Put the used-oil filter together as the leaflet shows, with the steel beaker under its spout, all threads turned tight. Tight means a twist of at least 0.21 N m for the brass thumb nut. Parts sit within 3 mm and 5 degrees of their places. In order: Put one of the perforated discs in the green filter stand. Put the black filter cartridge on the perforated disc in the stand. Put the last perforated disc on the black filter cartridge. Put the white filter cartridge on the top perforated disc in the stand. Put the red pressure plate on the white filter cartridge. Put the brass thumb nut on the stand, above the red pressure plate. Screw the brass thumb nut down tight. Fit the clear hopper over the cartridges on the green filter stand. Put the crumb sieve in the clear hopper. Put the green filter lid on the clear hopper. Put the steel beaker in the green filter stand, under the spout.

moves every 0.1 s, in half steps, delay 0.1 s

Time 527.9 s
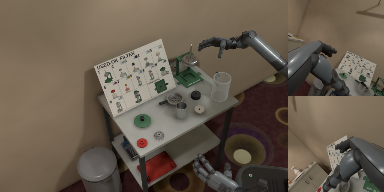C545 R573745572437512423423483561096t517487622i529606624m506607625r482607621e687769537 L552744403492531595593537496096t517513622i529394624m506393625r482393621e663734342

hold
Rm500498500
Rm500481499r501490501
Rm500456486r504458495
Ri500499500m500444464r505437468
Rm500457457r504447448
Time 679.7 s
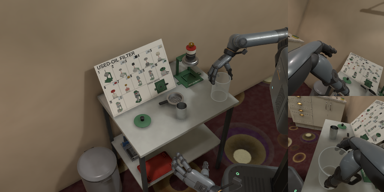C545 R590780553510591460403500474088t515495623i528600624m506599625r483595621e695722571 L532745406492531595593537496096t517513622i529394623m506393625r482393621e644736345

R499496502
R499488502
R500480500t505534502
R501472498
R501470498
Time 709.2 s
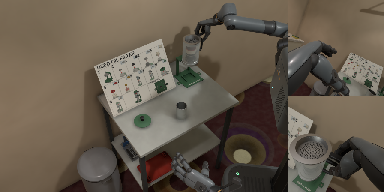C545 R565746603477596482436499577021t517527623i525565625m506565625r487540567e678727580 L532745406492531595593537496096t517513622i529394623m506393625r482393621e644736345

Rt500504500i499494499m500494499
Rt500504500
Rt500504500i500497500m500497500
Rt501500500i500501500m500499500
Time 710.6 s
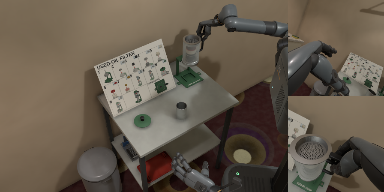C545 R566746602476596484443499582007t517533623i524557624m506557624r487540560e679726580 L532745406492531595593537496096t517513622i529394623m506393625r482393621e644736345

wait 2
Rr500501499
Rt500507498i500497499m500496499
Rt500502500i500499500m500499500
Rt500499500i500501500m500501500r500499501
Rt500499500i500501500m500501500
R500500500t500498500i500502500m500502500
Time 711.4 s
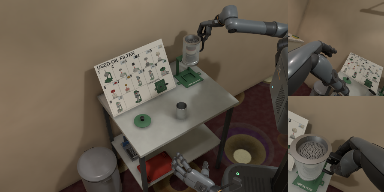C545 R567746601475596485446499584010t517532624i525558624m506558625r487541558e679727580 L532745406492531595593537496096t517513622i529394623m506393625r482393621e644736345

Rt500498500i500503500m500503500
Rt500494500i501507500m500507500r500500501
Rt500490500i501512500m500512500r500500504
Rt500488500i501514500m500515500r500499506
Rm500511500r500499506
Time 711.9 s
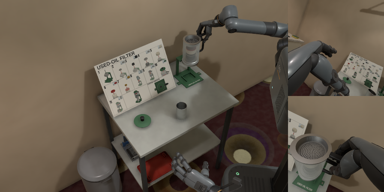C545 R567746601475596485446499584022t517526624i525565624m506565625r487541559e679727580 L532745406492531595593537496096t517513622i529394623m506393625r482393621e644736345

Rr500500504
Ri500502500r500501503
hold
Rr500500501
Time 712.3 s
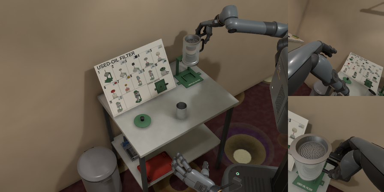C545 R567746601475596485446499584041t516518624i526575624m506576625r487540566e679727580 L532745406492531595593537496096t517513622i529394623m506393625r482393621e644736345

R500496500
R502480501
R506460502
R507444503
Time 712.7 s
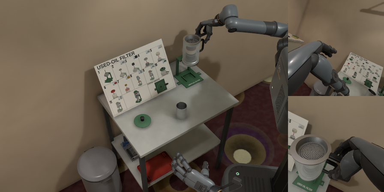C545 R567744601475596485446499584042t516517624i526576624m506576625r487540567e679726580 L532745406492531595593537496096t517513622i529394623m506393625r482393621e644736345

R509434504
R508426506e487476514
R508426506t500499500i500501500m500501500
R501440498498498499500
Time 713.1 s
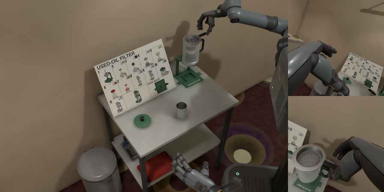C545 R569730602475596485446499584042t516517624i526576624m506576625r487540567e677723582 L532745406492531595593537496096t517513622i529394623m506393625r482393621e644736345

R488462488497492501500
R465484470498486504500
R443502451498478506500
R428514440495472507500
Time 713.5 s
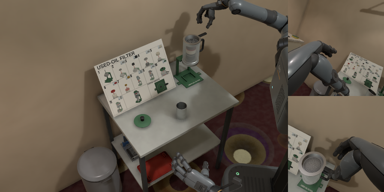C545 R566721599475595482441500581044t516517624i526576624m506577625r487540567e672719585 L532745406492531595593537496096t517513622i529394623m506393625r482393621e644736345

R422524438493468506500
R422528438493466506500
R424532439492466508500
R424534439492464508500e459466513
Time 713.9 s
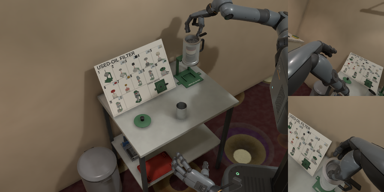C545 R549725585477593472423500564044t516516624i526576624m506577625r487540567e664715588 L532745406492531595593537496096t517513622i529394623m506393625r482393621e644736345

R424536439491464507500e453458512
R424538439491466507500e443464510
R425538441491466505500e431486507 Le500504500
R426540444491468505500e420522503
